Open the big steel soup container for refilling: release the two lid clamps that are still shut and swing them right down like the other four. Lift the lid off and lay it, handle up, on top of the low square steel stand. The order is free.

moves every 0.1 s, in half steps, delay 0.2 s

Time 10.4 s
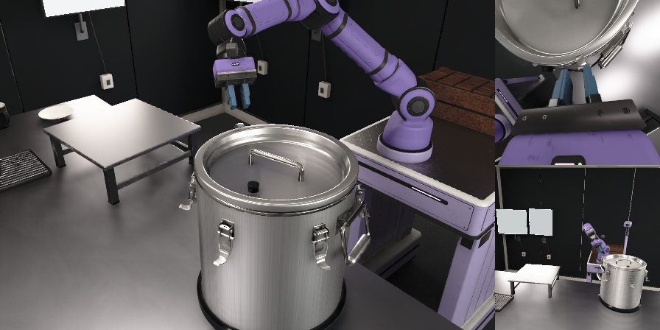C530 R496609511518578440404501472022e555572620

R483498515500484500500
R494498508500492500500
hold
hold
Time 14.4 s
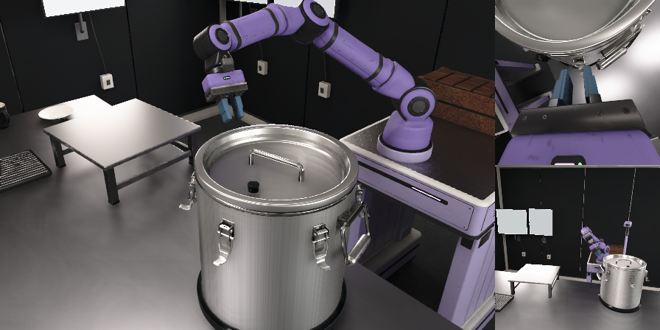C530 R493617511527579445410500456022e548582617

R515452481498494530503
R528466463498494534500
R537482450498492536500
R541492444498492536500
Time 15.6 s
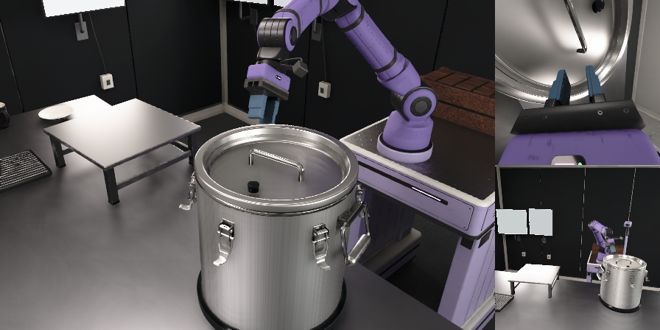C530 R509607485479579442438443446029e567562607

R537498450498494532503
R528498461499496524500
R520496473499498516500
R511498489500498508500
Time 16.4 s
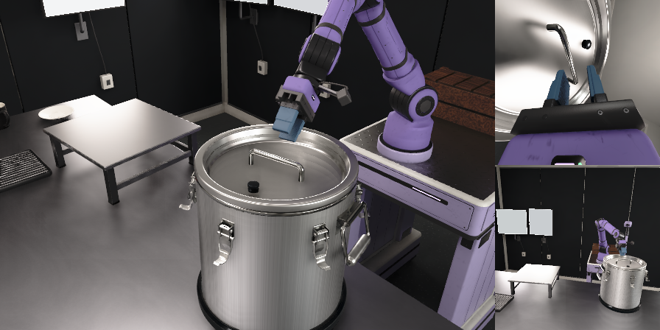C530 R520607469459567438463426444032e580555594

R489534487
R485544481
R487540479498500502500
R487532481
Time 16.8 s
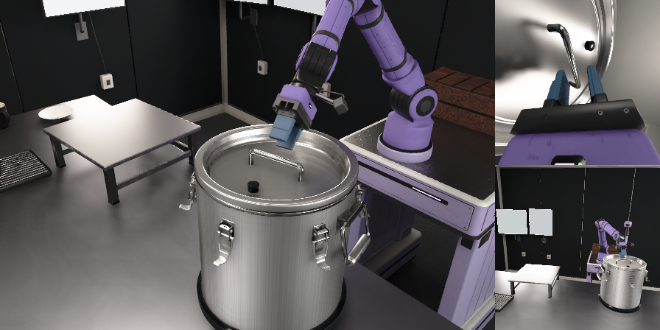C530 R518612467459567438463426444032e579557592

R491520483
R494508492
R500500498
hold
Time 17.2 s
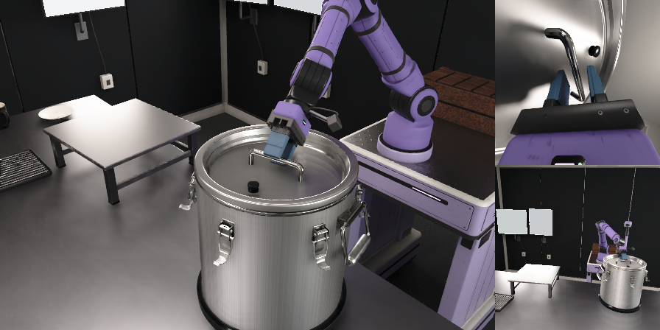C530 R515619463459567438463425445032e576561587

R502498502500500500468
hold
hold
hold
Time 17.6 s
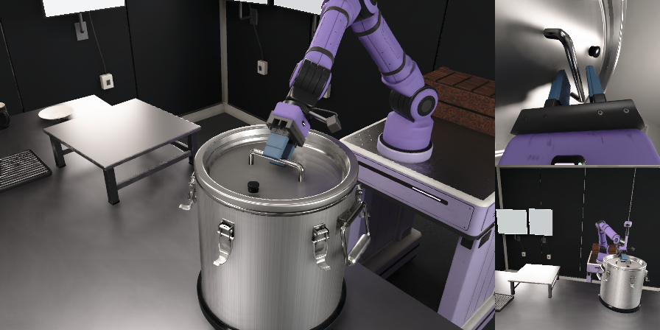C530 R514619463459567438463425445019e575561587

R504494500
R504476500e494502508
R504454500
R502430502
R504420504
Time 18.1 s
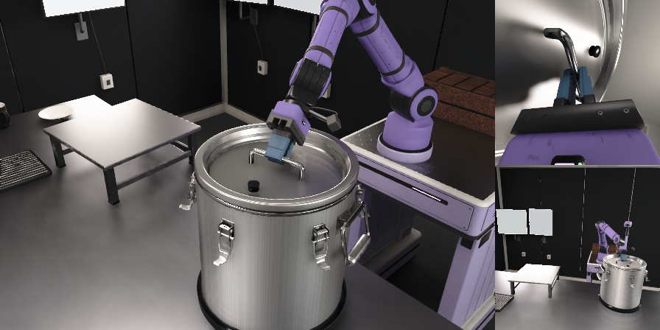C530 R514617463459567438463426444011e575561587

R504428506
R504444502
R502468502
R504484502
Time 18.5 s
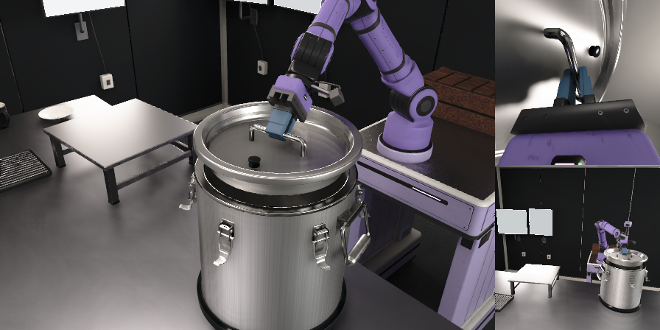C530 R515603463459567438463426444011e576560590

hold
hold
R487492521500504500500
R470492544498510500500
R448492569498516500500
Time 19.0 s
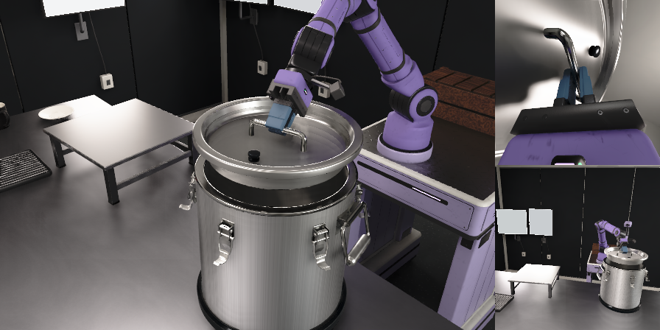C530 R515601463459567438463426444011e576560590

R439492583500518502500
R433492588500518502500
R431492590500520500500
R431494592500520500500
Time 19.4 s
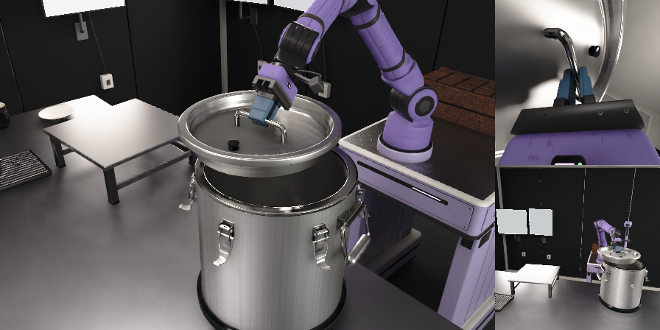C530 R504602476452567443457426448011e577557596

R431492592500520502500e494496536
R431492592500520502500
R433492588498520500500
R433492590498520500500
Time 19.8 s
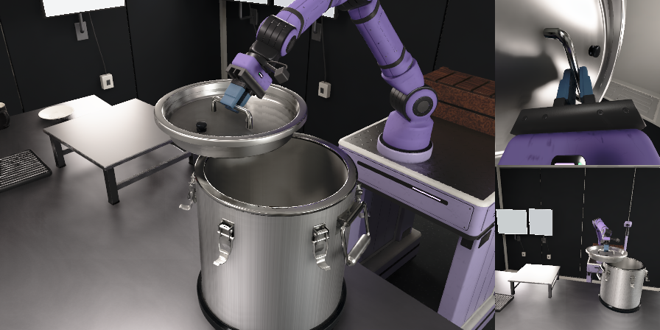C530 R488602496444567451450426455011e577555604

R433492590500520500500
R435494591500520502500
R433498590500520502500
R433502588500518500500
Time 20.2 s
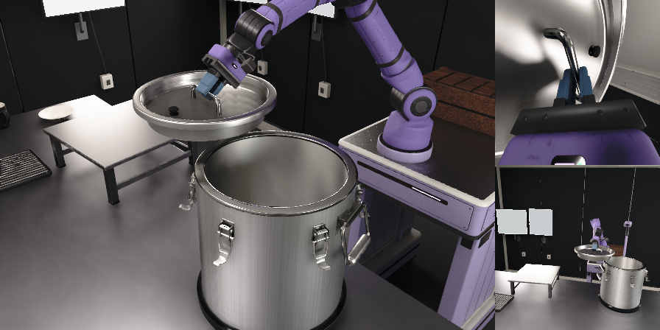C530 R473602515438567460443426464011e575555610

R435506587500516500500
R435512591498516502500
R437516587498514502500e470522528
R437522585500512500500
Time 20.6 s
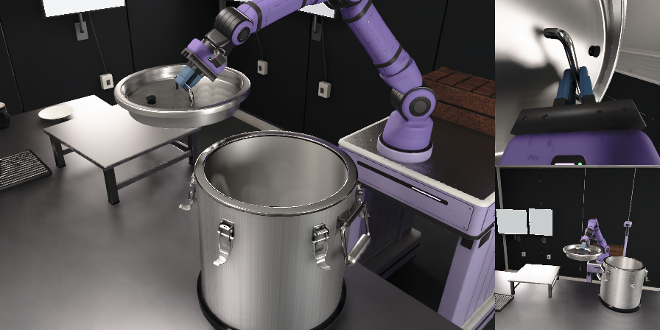C530 R457604535433567469439426472011e571557615

R437526585500512500500
R439530583500510502500
R441532583500508502500
R444534579500508502500
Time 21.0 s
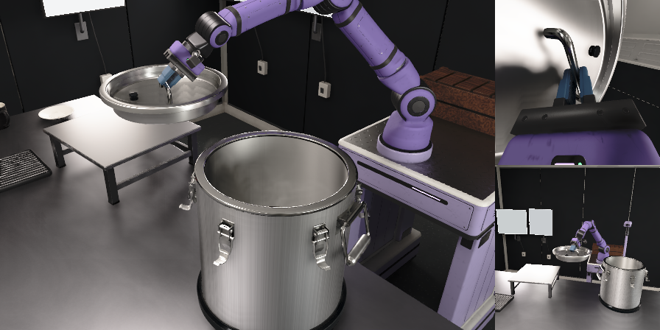C530 R442610553430567475436426478011e564563620

R444536579500510502500
R442540579500508500500
R442538579500508500500
R442538579500508502500
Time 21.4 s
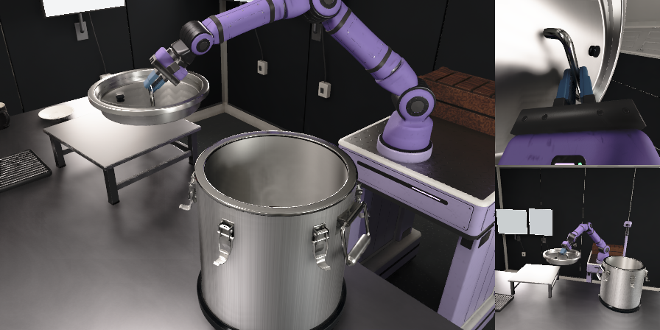C530 R428620571428567480436426482011e557571626

R444536579500508502500
R443536581498508500500e456570530
R442538579498508500500
R442538579500508502500
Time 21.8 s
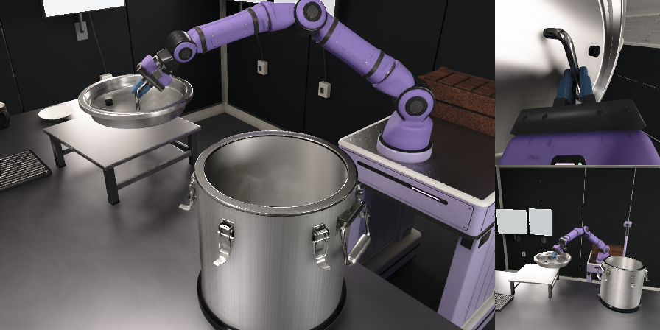C530 R414630588427567484435426486011e548583631

R444538577500508502500
R446538575500508502500
R450544571500508502500
R465552550500506502500
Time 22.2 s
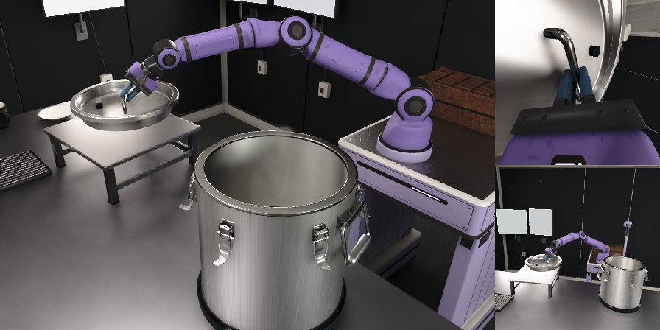C530 R400641606427567488433426490011e538600635

R480554527
R493550512500502502500
R502540502
R506526498
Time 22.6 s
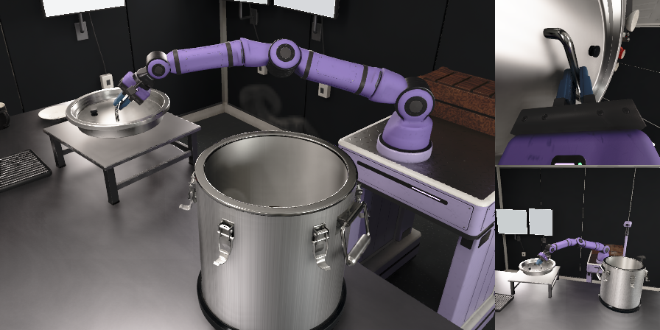C530 R391654617427567491433426492011e532618634

R506512498
R506506500
hold
hold
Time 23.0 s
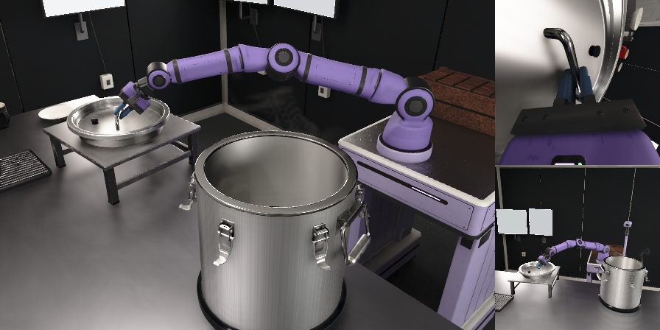C530 R391661618426566492434425493011e531620635

R504512500500500498521
hold
hold
hold
R512488499
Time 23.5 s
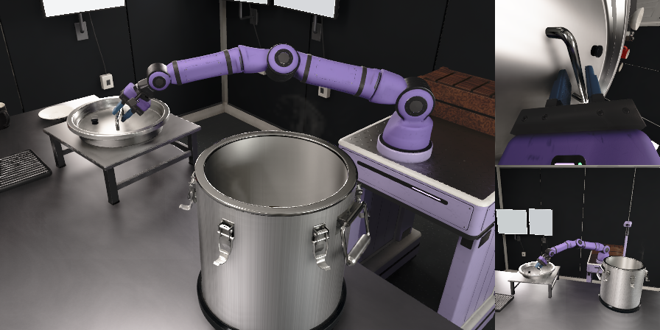C530 R391662618426567492434426493032e531621635

R526476499
R538454504500500500516
R544434504
R544416504500500500530
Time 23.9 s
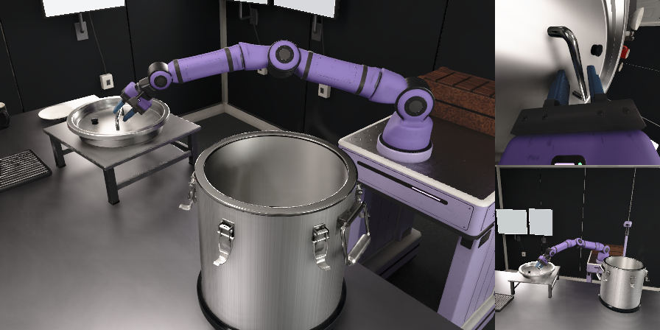C530 R393660618426567492434426493032e532616637

R542408502e535430522
R536408504500498500518
R532414504
R528426502500500500508
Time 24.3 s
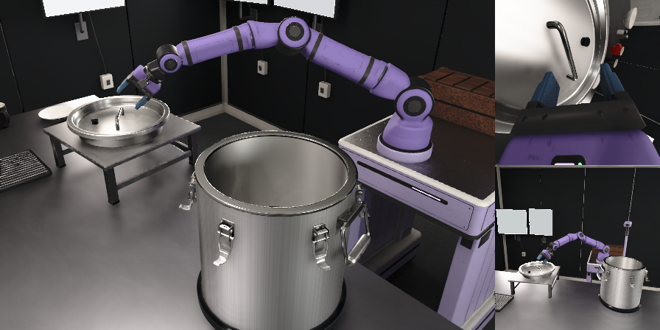C530 R401644619426567492434425493069e540598643

R522444501
R514466501
R506486500
hold
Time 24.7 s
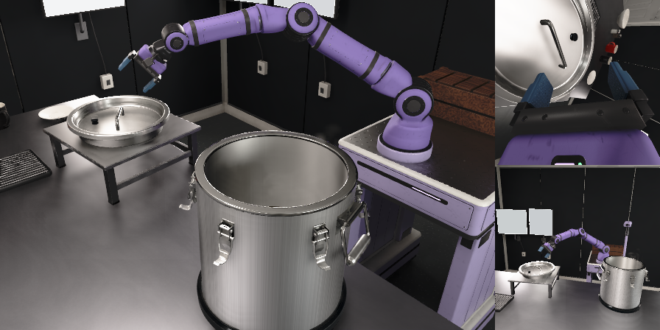C530 R407629619426567492434425493094e546588645

hold
R504496500
hold
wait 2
R504496498
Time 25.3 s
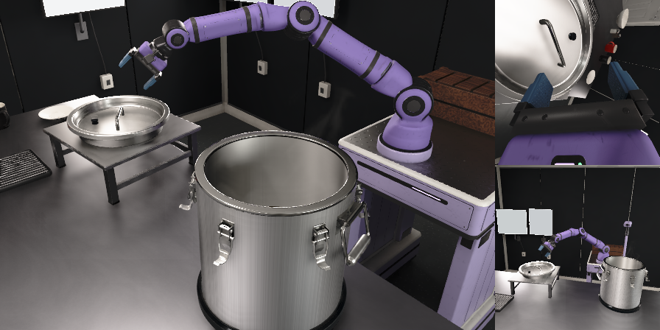C530 R407627620426567492434426493094e546588645

hold
hold
R504496500
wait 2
R504496500
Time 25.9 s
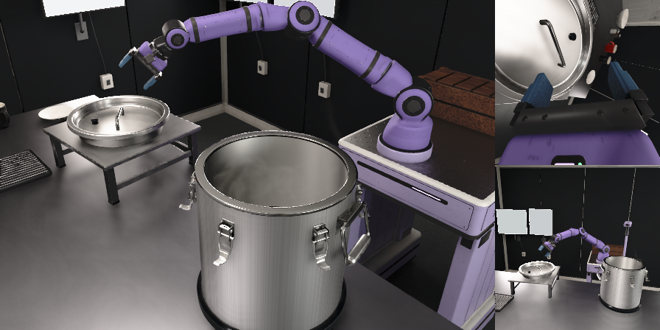C530 R407627619426567492434426493094e546588645

hold
hold
hold
hold
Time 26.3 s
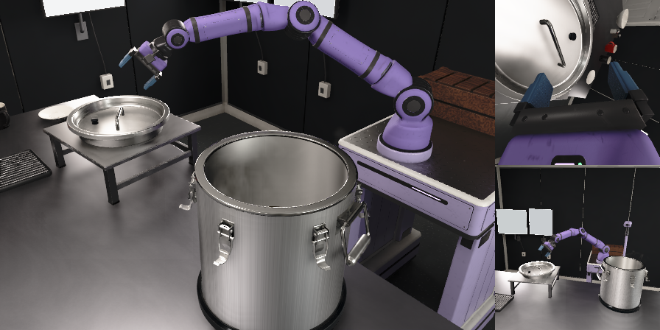C530 R407627619426567492434426493094e546588645

done
